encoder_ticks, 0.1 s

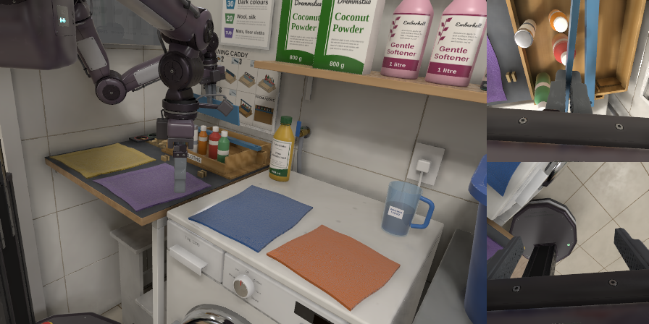R joints 95 56 -111 120 -74 -6 153, 384 -222 1044, 0 0 -100, 0 -100 0, 110. L joints 16 15 8 102 25 -113 88, 512 379 1085, 14 7 -99, 85 51 16, 5. Torso joints 901. Base. Camera 367 -879 1321, 21 91 -35, 98 -19 8
3125,2690,787,3418,1207,1977,3785,110,2230,2216,2133,3210,2332,760,3048,5,901,0,0,2048

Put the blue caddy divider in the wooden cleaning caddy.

3125,2690,787,3418,1207,1977,3785,110,2313,2226,2145,3094,2327,763,3050,0,901,0,0,2048
